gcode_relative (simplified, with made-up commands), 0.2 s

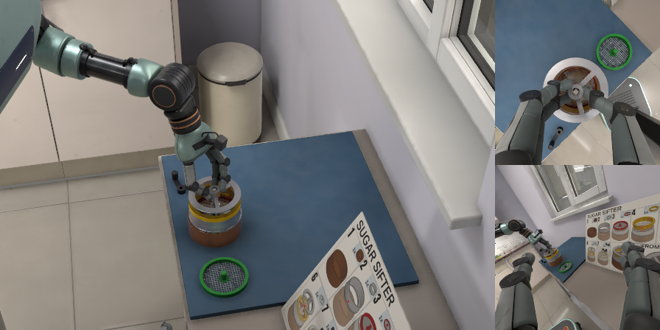R 450 -190 245, 34 94 -7, 88 -34 -34, 126, tips 0 -75 146, 12 74 147, -12 74 147. L 350 288 126, 33 -14 -93, -43 -90 -2, 12, tips 0 14 145, 12 -14 146, -12 -15 146. Camera 648 -853 1266, -14 72 -67, 98 19 0

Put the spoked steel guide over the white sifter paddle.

T2 G91 G1 X-0.1 Y-0.5 Z-5.6 A0.0 B0.0 C0.0 S0.5
